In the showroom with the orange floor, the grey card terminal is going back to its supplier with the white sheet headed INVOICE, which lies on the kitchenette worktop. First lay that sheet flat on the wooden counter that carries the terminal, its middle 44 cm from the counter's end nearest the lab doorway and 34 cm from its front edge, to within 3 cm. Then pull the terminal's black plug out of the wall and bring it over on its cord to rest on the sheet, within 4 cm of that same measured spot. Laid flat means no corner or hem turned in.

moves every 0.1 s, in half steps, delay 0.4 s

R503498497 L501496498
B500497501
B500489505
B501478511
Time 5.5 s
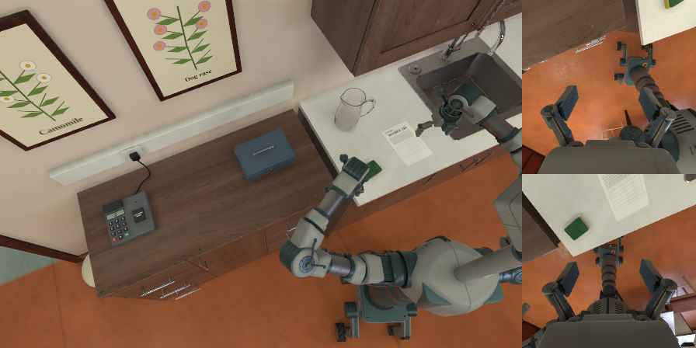C567 R646762400500600499600500504096e698726341 L560778347500600500600500504096e516741282

B501466516
B501456521
L520492499 B502448525
B502441528
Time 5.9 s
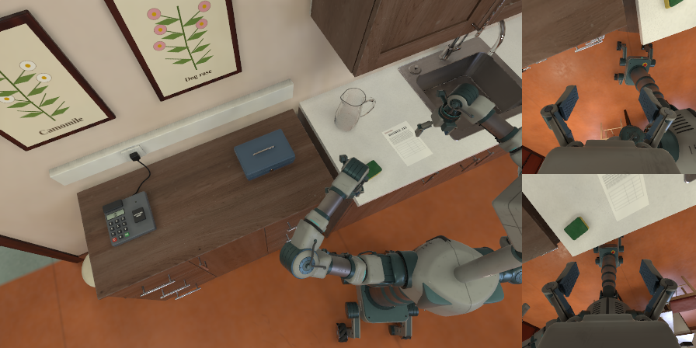C567 R646762400500600499600500505096e699726341 L561778346501600500600499505096e518741282

R506498499 B502437530
B503435532
B503434532
B503435532
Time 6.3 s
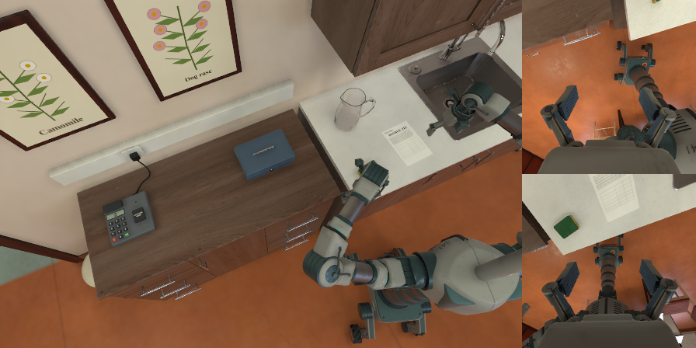C567 R659762401500600499599500511096e715726346 L577778342500600500599500512096e537739276

B503437531
L497498497 B502442528
B501448524
B501457521
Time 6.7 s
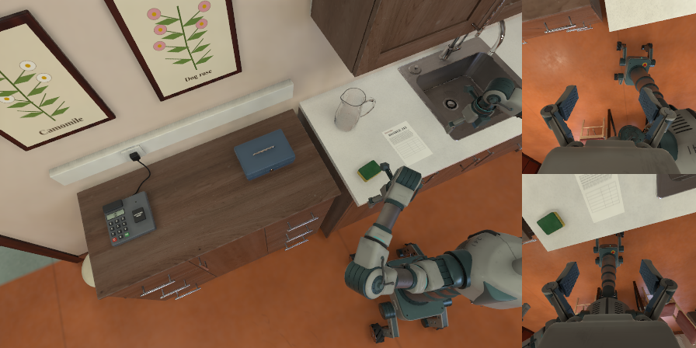C567 R676762405500600499598501520096e734726354 L600778338500600500598500521096e564740268

B501466517
B501477511
B501488505
hold
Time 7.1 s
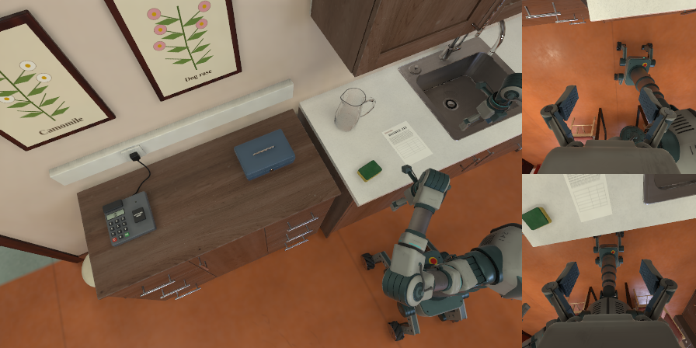C567 R689762409500600499596501528096e751726364 L619777336500600500596500529096e589741263

hold
hold
hold
hold
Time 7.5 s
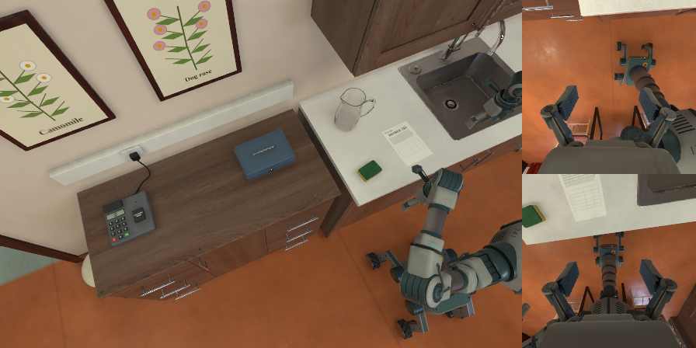C567 R694762411499600499595501531096e757726368 L626777336500600500595500531096e600742261

R510498500 B500500500
hold
L501496498502498500500
L490498494
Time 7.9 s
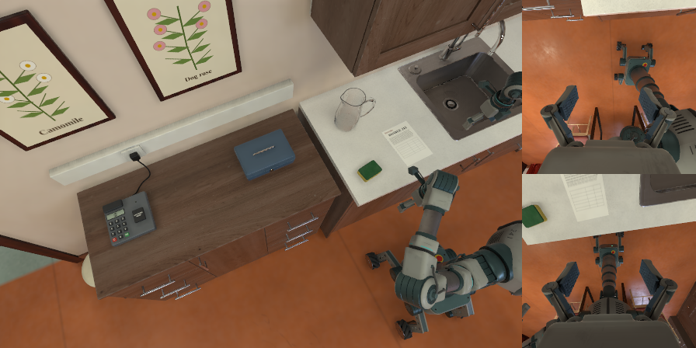C567 R691762410500600499595500531096e757726368 L624778335501600500595499531096e600741262

L483498490503496497500e494514485
L479500489505492495500e493518479
L474502486507490494500e490526476
L470504485506490492500e488534474
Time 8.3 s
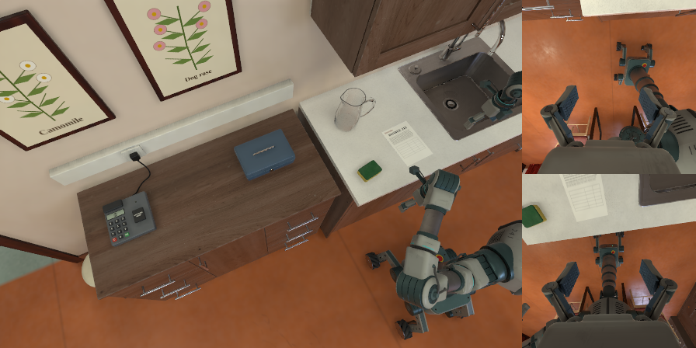C567 R693762411500600499595500531096e758726368 L624778335501600501595499532096e600741262

L467508483508492490500e487540472
L465512484508492490500e485546473
L466516486510492489500e482556476
L469522489509492487500e481560480
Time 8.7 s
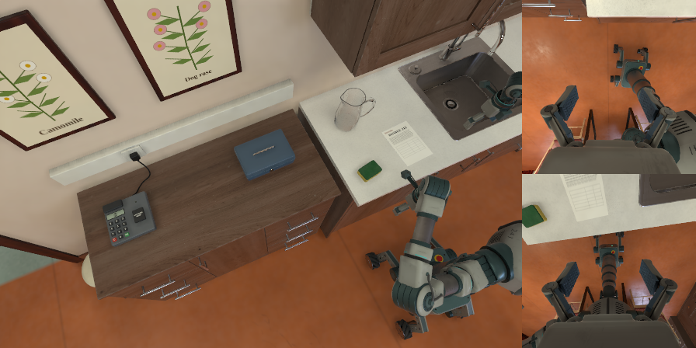C567 R692762410500600499595500531096e758726368 L618779333505600505593494537096e598746257

L472528494509494486500e481564488
L475532500507498486500e481566496
L483536508506502484500e479570507
L492538516507504486500e478570520
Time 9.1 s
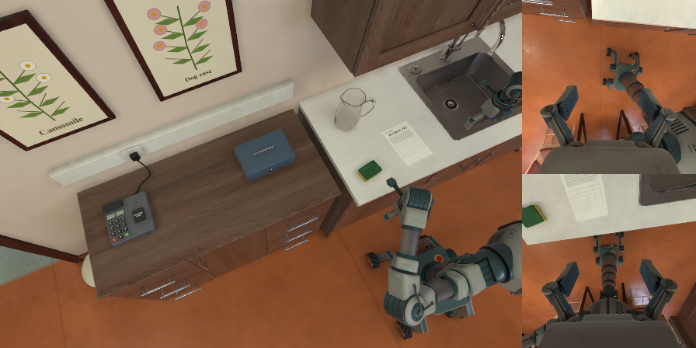C567 R692762410500600499595500531096e758726368 L610782330514598512589482542096e594757251

L500538527507508486500e478566530
L508536535505512488500e476564545
R504498499 L519534543504514491500e479564559
Re490504500 L527528551503518495500e481552568
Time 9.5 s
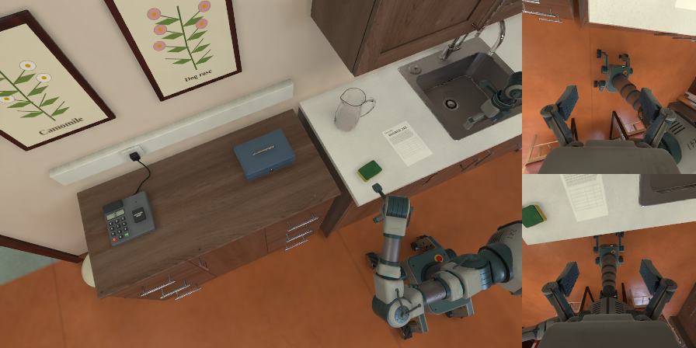C567 R692762410500600499595500531096e758726368 L605790331526595518586469541096e590772249

L534522556504520499500e485540574
L541512560503522503500e487524581
L545510559501522506500e492510586
L545502557500522510500e496494579
